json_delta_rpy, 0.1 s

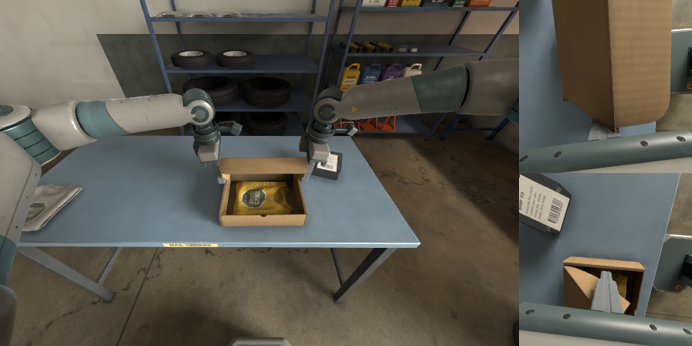R 606 -151 133, 6 8 -100, -100 6 -5, 0. L 601 129 133, 6 -7 -100, -99 -10 -5, 0. Base. Head 0 42. Camera 139 0 581, 74 0 -67, 0 -100 0

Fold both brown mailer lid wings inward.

{"right": {"position": {"x": -0.1, "y": 0.1, "z": -1.9}, "rotation": {"roll": 0.1, "pitch": -0.9, "yaw": 0.1}}, "left": {"position": {"x": -0.5, "y": -0.1, "z": -1.0}, "rotation": {"roll": 0.4, "pitch": -0.9, "yaw": -0.3}}}
